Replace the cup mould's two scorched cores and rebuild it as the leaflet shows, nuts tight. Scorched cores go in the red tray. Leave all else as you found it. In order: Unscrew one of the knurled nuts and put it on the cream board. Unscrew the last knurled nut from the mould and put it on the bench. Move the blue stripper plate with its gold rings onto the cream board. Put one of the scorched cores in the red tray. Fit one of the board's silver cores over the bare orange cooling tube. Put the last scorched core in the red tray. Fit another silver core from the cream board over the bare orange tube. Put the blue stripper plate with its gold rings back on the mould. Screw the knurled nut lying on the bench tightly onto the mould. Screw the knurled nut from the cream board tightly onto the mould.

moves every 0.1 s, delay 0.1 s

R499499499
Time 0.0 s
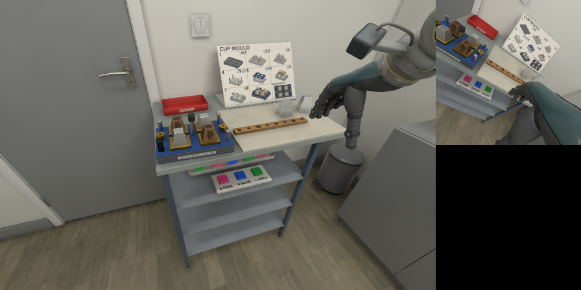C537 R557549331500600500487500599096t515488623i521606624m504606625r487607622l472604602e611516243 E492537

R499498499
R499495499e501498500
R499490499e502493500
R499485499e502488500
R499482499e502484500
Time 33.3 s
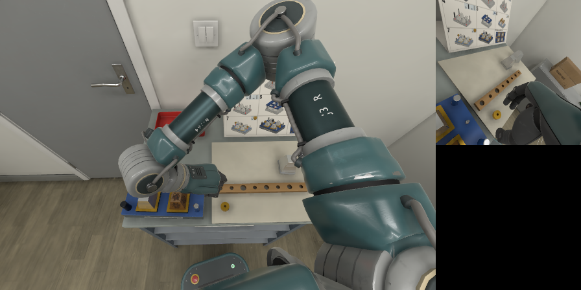C555 R486619299500600499593500536044t515517624i524576626m506576625r490540566l478539559e522537327 E484555

R444500509501489500500e463512491
R444500509500489501500e468527492
R444501509500489501500e473536493
R444501509501489501500e471538490
R445501509501489501500
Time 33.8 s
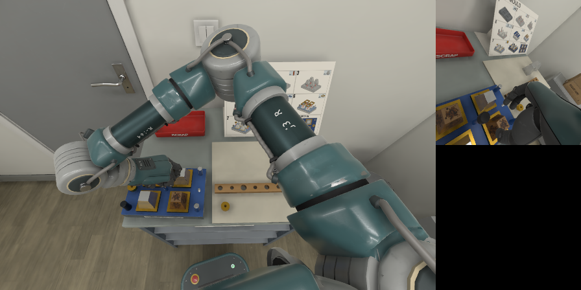C555 R455618304501600499584500555044t515517624i524576626m506576625r490540566l478539559e503546322 E484555

R445502508501489501500
R447504508501489501500
R459515507501491501500
R475526505501495501500e490546488
R490529502501498501500e499554493
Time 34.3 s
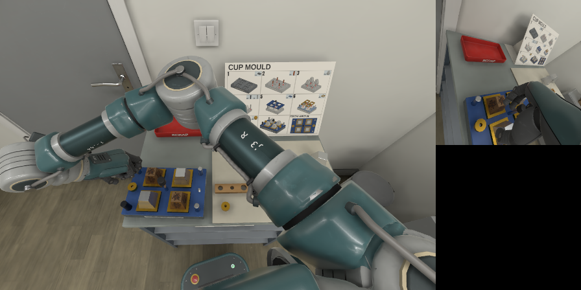C555 R428621309501600499572500569044t515517624i524576626m506576625r490540566l478539559e485552312 E484555

R500527501e503538495
R502516500e503517498
Re503507500
hold
hold
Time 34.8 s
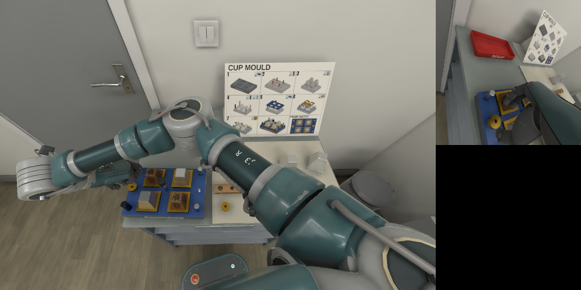C555 R425632309500600500571500571044t515517624i524576626m506576625r490540566l478539559e485570310 E484555

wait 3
R501500500
hold
hold
R501499499
hold
R501505498t500505500i499494500m500495500
R501515497
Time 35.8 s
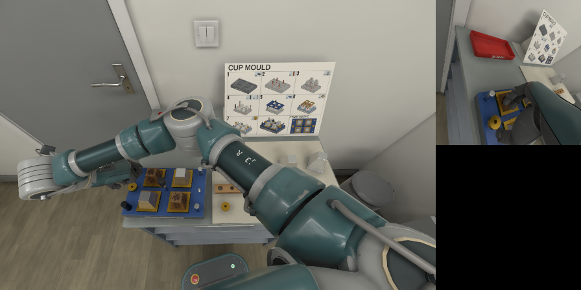C555 R425632309500600500571500571044t515517624i524576626m506576625r490540566l478539559e486570310 E484555

R501521497500499499500t500505500i500493500m500495500e500519494
R501521498t500505500i500493500m500495500e503525493
R501519498500500500500t500504500i500493500m500495500e503523493
R501516499t500505500i500493500m500495500e502517494
R501510499t500505500i500493500m500495500e501510496
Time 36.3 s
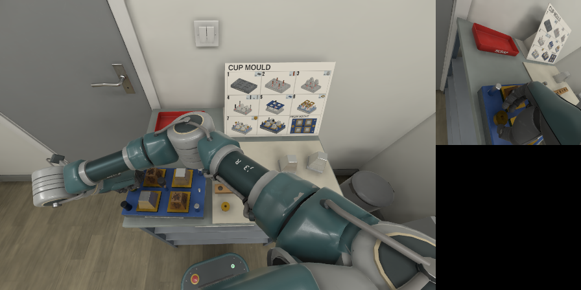C555 R426642309501600500570500571027t515524625i524565626m506568626r490540566l478539559e486579307 E484555

R501504499t500500499i500498499m500495500e501504499
Rm500495500
R500501499t500502500i499496499m500499500
Rt501513498i499491498m500497498r500500499l501500499
Rt502522495i498487497m500493496r500500497l501500497
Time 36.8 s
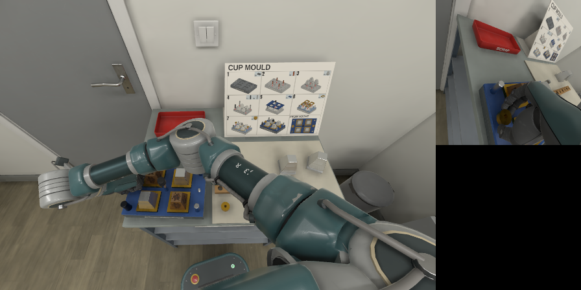C555 R426645309500600500570500571024t515524624i524563626m506562626r490540566l478539559e486581306 E484555

Rt503529490i497484494m500488494
Rt503527491r500500497
R501500499500488500500t503519495i498487496m500492497r500500497l501501498e507501505
R501500499500468500500l501501498e519505512
R500500499499454500500t502520494i498486496r500500497l500501498e530509517
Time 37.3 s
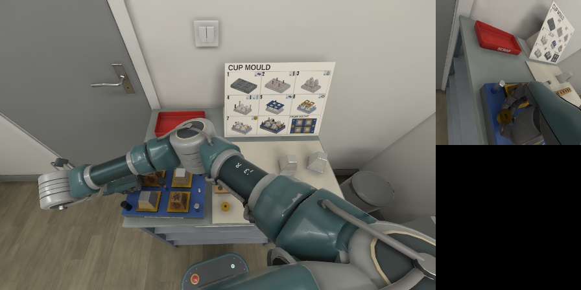C555 R426645309501600500566500575020t515527624i524563626m506562625r490540562l479540556e487582307 E484555

R500500499499449500500t502523493i497485495m499491496r500500497l500500498e537511518
R500500499500448501500t502525491i497484494m499490495l500500498e542511518
R500500499500448501500t502526491i496483494m499489495r500501497l500501498e545511516
R500500498500448500500l500501498e546506516
R500500498500448500500
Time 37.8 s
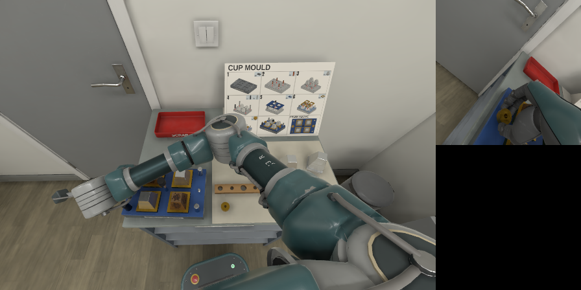C555 R425645309501600499481501598020t515527624i525563626m505561625r490540558l479541553e507587316 E484555

R501500499500448500500e539481519
R501500499499448500500r500502499
R501500499499460501500
R501500499499481501500
hold
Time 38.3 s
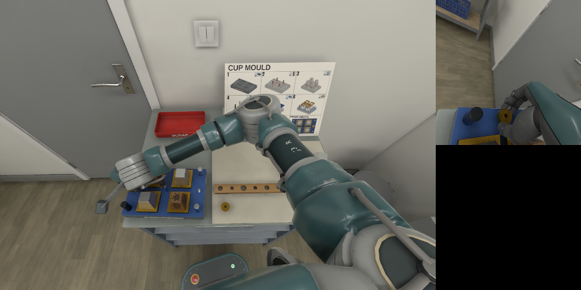C555 R425645309500600500411500546020t515528624i523564626m505561625r490542556l478541551e524578324 E484555

hold
R501500498500500500500t501519495i498486496m500492497
Rt500507499i500495499m500497499
Rt500499500i500501500m500501500
R500501499499500498500t500499500
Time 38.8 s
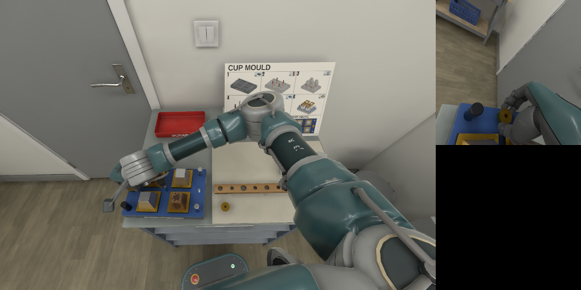C555 R425645308500600500409500541021t515527625i524565627m505563625r490542556l478541551e525578324 E484555

R494502501497502494500t500498499i499501499m500501499
R488502504496504490500t500497499i499501499m500501499
R489500511503503493500t500495500i500506500m500506500r500499501l500499501
R492498516511501499500t501493500i500511500m501511501r500497503l501498503
R490496517512501506500t500496499i500510499m501511500r500498506l500498505
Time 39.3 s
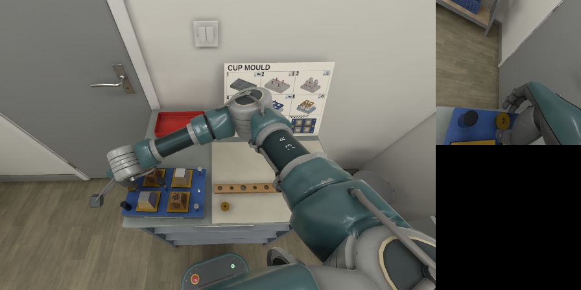C555 R423645311509600499411509544035t515517625i523568626m505565625r490542556l478541551e517575324 E484555

R484495511508500512500i500506499m501507500
R481496501502500514500t500504499r500500503l500500502
R482497491495500513500t502507500r500500502l501500502
R488499483489500508500t506508501m500501500r500500502
R496501477486500502500t510506501i500499500r500500502
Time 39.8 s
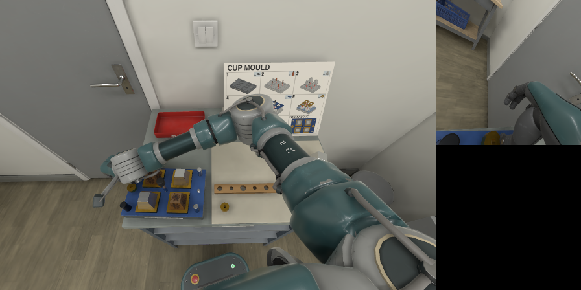C555 R414643314490599505411489544047t507515623i523577625m506576625r490540563l479539557e519579323 E484555

R506503477487500495500t512499501r500500502l500500502
R515505484491500489500t511492502
R519504497498500486500t505490501r500500502
R517501508505500487500t499495501l500500501
R510500514511500492500t496499500
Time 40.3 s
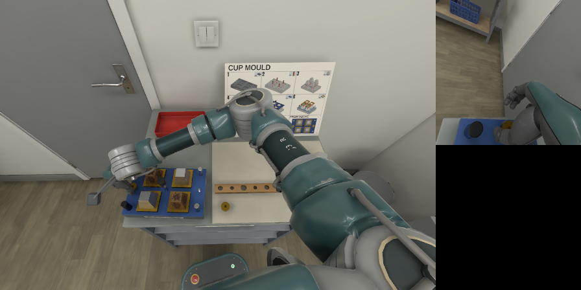C555 R420645308505600492411508544046t521516624i523577625m506577625r490540566l479539559e518575324 E484555

R501498517514500499500t495501500
R491497515512499506500t495503500
R483495510509499511500t496506500
R481496500502499514500t499507500
R482497490494500513500
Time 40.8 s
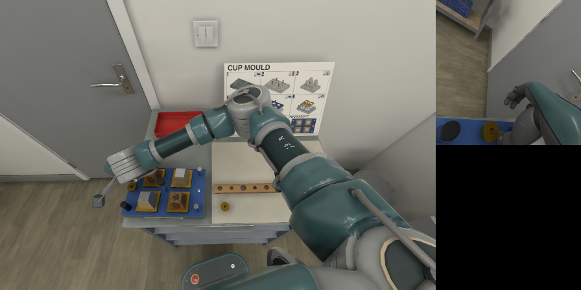C555 R417644316499599511411494544047t512515625i523577625m506577625r490540566l479539560e516574324 E484555

R490500483489500508500t503503500
R497502479486500502500t506501500
R507503480487500494500t506497500
R515504486491499489500t506493501
R519504497499499486500t503490501
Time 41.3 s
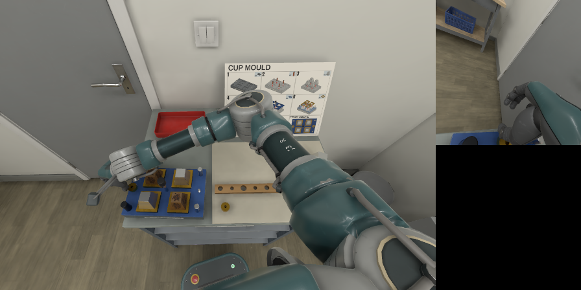C555 R416644308495600491411500545037t517525623i523577625m506577625r490540566l479539560e518576324 E484555

R519503507506500487500t499489501
R512501514511500492500t496491500
R503498519514499498500t493494500
R493497517512499505500t493500500
R485496511508499511500t495503500
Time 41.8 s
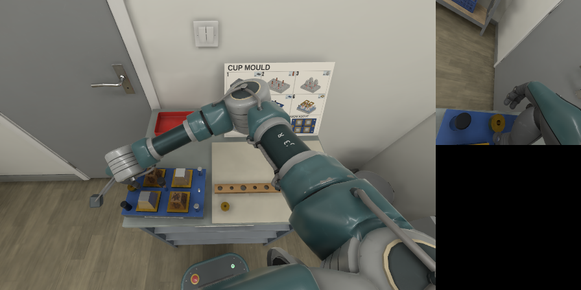C555 R421644314508600506411504545052t516510624i523577625m506577625r490540566l479539560e515570325 E484555

R482497500501500514500t498505500
R483497490495500513500t501507500
R490499482489499508500t504506500
R497501478486499501500t508504500
R507503479487500494500t509499501
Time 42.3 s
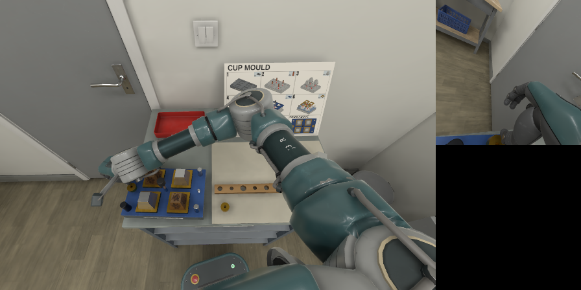C555 R414643312489599500411490544040t508522623i523577625m506577625r490540566l479539560e518575324 E484555

R515505485491500488500t508493502
R520505496499500486500t504490502
R519503507506500487500t500490501
R512500514511499492500t498493500
R502498518514499498500t495497500
